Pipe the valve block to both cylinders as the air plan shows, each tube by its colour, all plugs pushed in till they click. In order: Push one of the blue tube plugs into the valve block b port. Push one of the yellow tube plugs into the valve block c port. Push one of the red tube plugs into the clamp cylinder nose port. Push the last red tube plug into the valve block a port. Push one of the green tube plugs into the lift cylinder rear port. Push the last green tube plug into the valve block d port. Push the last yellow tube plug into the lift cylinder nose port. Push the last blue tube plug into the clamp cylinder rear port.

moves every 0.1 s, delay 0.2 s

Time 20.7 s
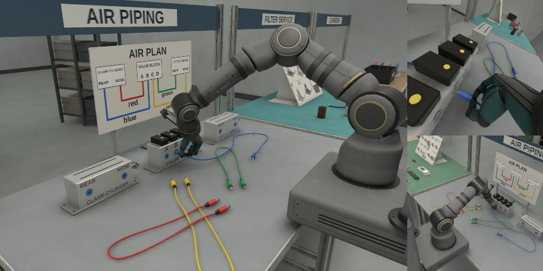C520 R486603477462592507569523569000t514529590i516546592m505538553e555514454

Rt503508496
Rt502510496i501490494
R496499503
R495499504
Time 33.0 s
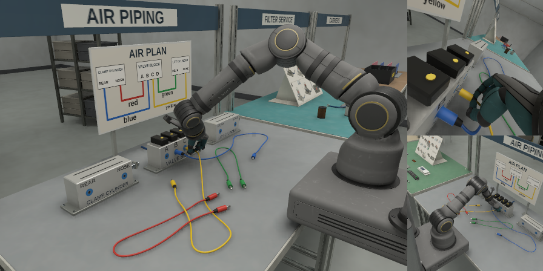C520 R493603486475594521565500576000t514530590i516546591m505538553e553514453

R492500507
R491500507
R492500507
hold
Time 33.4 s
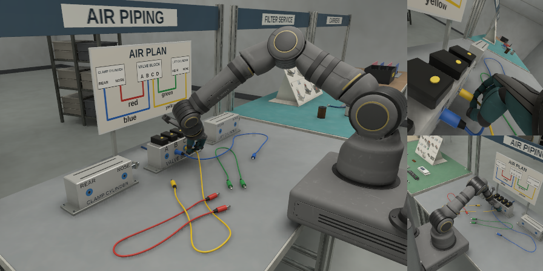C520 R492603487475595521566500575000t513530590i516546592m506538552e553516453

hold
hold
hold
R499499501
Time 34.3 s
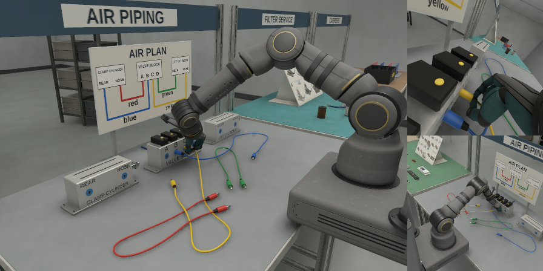C520 R491603487475594522565500576000t514530590i516546592m505538552e553516453

Rt501505498i501495497
Rt501506498i500494497
Rt500504498i499495497
Rt500505498i500494497
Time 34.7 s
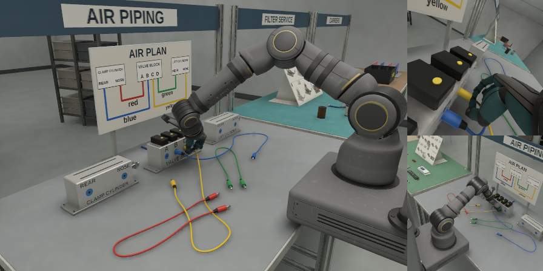C520 R492603487475594521566500576000t515530590i517546592m505538552e553515453

Ri501494497
Rt500503498i500498498m500500502
R501500501t500498500i500504499m500499505
R500499501t500494501i499509499m500498507
R501497500t500493501i499509500m500499505
R504491498t499495500m500500505
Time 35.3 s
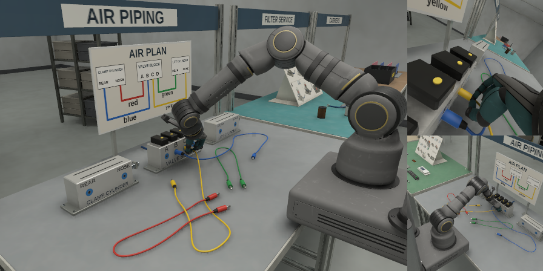C520 R492603487475594521565500576000t515529590i515547592m506537554e553515453

R508484494i500502500
R513480489502497498500
R517479484504493495500
R521481478508486490500
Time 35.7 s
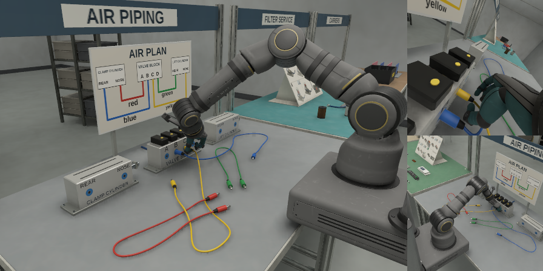C520 R492601486475594521565500576010t514523591i515556591m506536561e554514453

R524484472511480485500t501500500
R527488467512474479500
R529492463511471475500
R529496460508468472500
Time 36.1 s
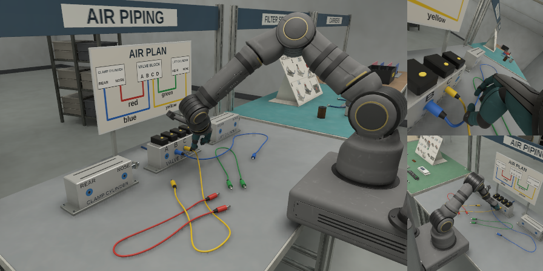C520 R498595481480595525556491582010t514523591i515556591m505536562e557507449

R529498459505467470500
R529500458501466470500
R529502458497466470500e513484489
R530503458492466471500
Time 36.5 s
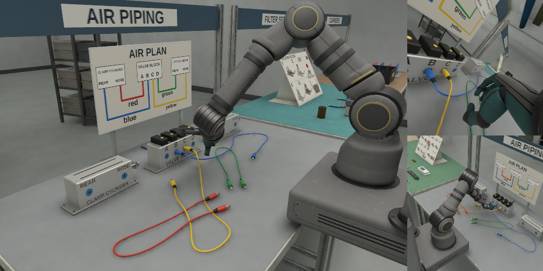C520 R507594469496595530523471593010t515523591i515556591m505536562e559501443

R529503459488467473500
R527503462485469476500
R525502466484472480500
R520502472485477485500
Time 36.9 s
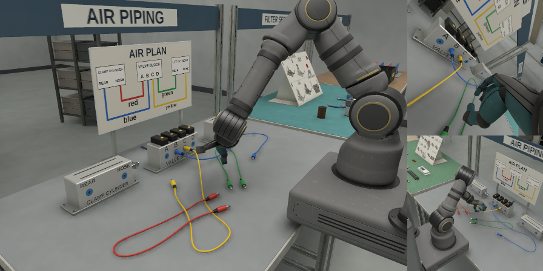C520 R516594456515595527481476595010t515523591i515556591m505536562e563496439

R516501479488483490500
R510501487491490494500
R505500494495495497500
hold
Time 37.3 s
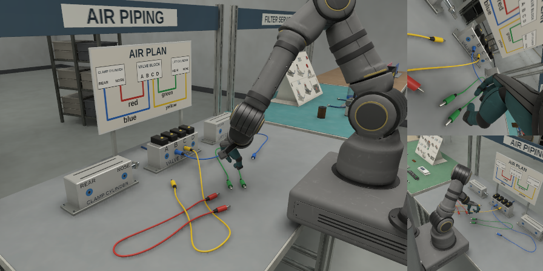C520 R523595446526595518454495589010t515523591i515556591m505536562e571490437

hold
hold
R500500501
hold
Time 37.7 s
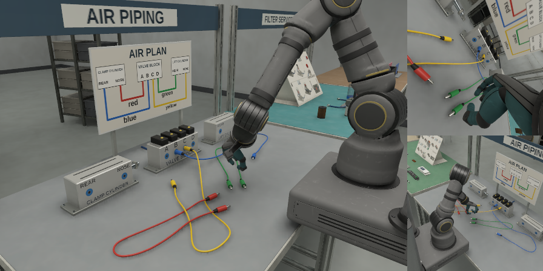C520 R524595445528595515450500587010t515523591i515556591m505536562e573489436

hold
hold
R500500501
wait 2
B499504500
B496515500
R500500500 B493531500
B490545500
B488553499
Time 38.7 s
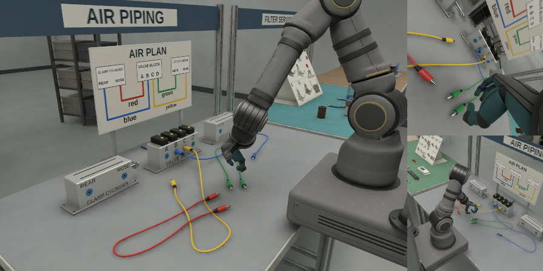C520 R523595442527595515450501587010t515523591i515556591m505536562e572489434

B487554499
B488547500
B492535500
B496518500
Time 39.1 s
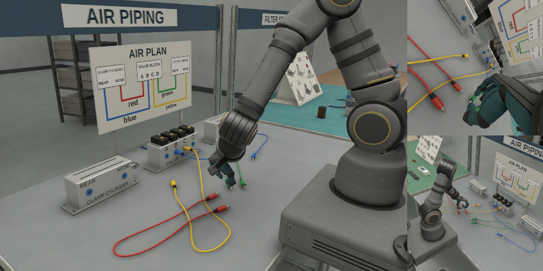C520 R514595422528595516450500587010t515523591i515556591m505536562e563489416

hold
hold
hold
hold
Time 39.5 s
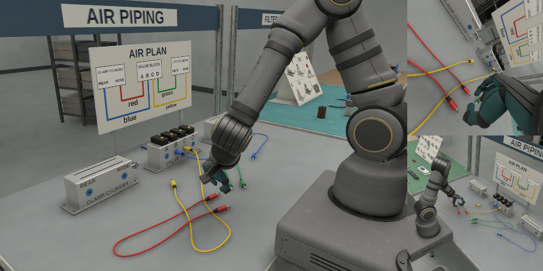C520 R511595416528595515450500587010t515523591i515556591m505536562e560489407

hold
hold
R500509500
R500519499
R500531498
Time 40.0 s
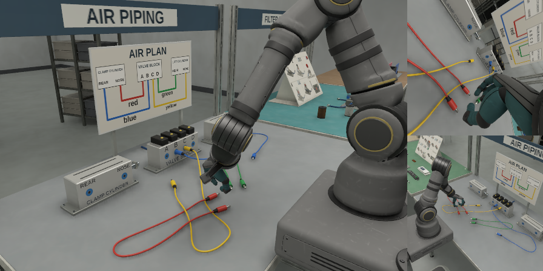C520 R511595416528595515450500587010t515523591i515556591m505536562e559489408

R500537498500501499500
R500535498
R500530498
R500522499
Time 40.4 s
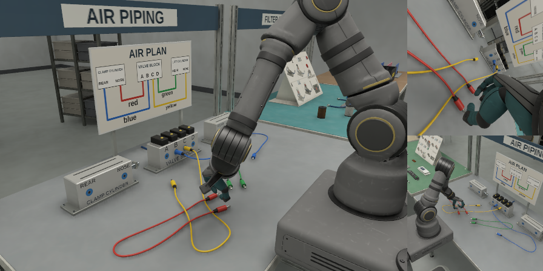C520 R511602416528595515450501587010t515523591i515556591m505536562e553494411

R500516500
R497510498
R494505497
R493502496
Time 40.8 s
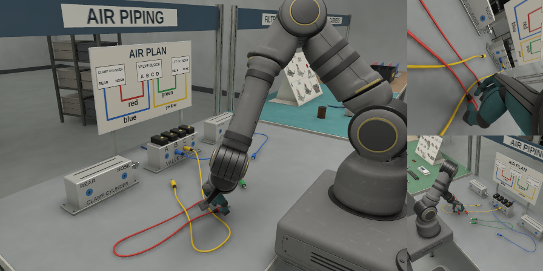C520 R511610415529595515451501587010t515523591i515556591m505536562e547499413

R495501498
hold
hold
hold
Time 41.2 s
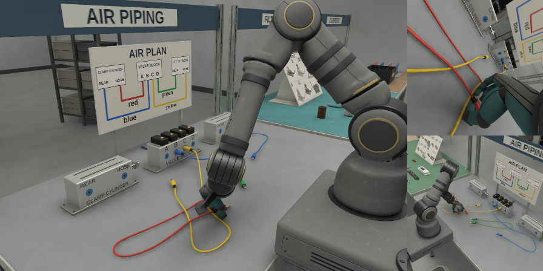C520 R509612414529595515451501587010t515523591i515556591m505536562e545501413

Rt500505500i500496501
hold
Ri500495500
Ri501494500
hold
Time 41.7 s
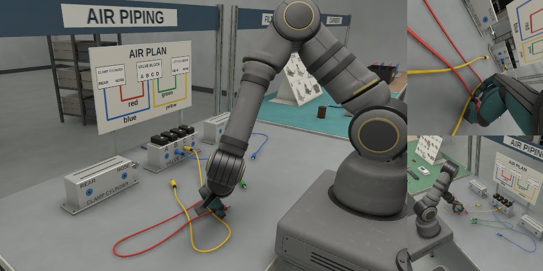C520 R509612414529595515451501587005t515527591i515553592m506536562e545501413

Rt500501500i501495500
Rt500502500i501495500
Rt500503500i501495500
Rt500502499i500497499
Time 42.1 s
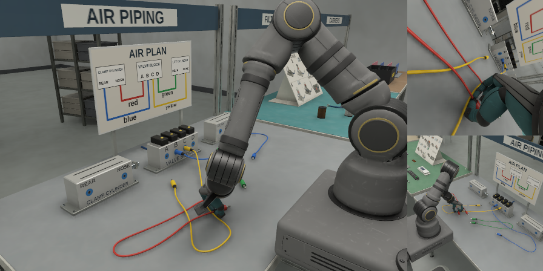C520 R509612414529595515451501587001t515528591i516547592m506536562e545501413

Rt501506497i501493496m500500498
Rt501510495i502490494m500500497
Rt501509496i502491495
Rt500505498i501494497m500500497
